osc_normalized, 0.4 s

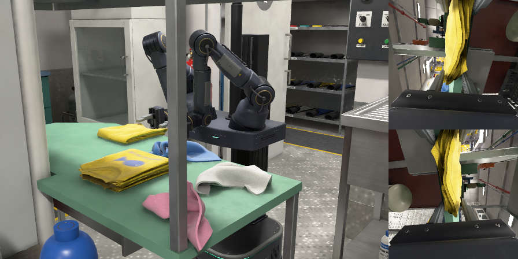R 498 -70 866, 100 3 -9, 9 1 100, 42. L 495 66 866, 100 3 -9, -9 0 -100, 42. Base. Camera 1478 1174 1267, -70 -67 -26, -69 72 0

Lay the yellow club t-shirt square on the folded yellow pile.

[-0.001, -0.001, -0.004, 0.013, 0.005, 0.001, 0.57, 0.000, 0.000, 0.000, 0.000, 0.000, 0.000, 0.56, 0.000, 0.000, 0.000]
